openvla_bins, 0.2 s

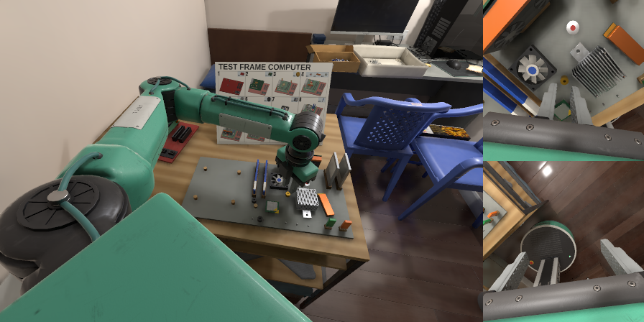R 430 150 259, 0 68 73, 77 47 -44, 110. L 144 74 629, 0 68 74, 53 63 -57, 21. Base. Head 40 47. Camera 576, 0 -68 -73

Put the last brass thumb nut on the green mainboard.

128 128 128 128 128 128 255 127 127 129 128 128 128 48 128 128 128 128 128
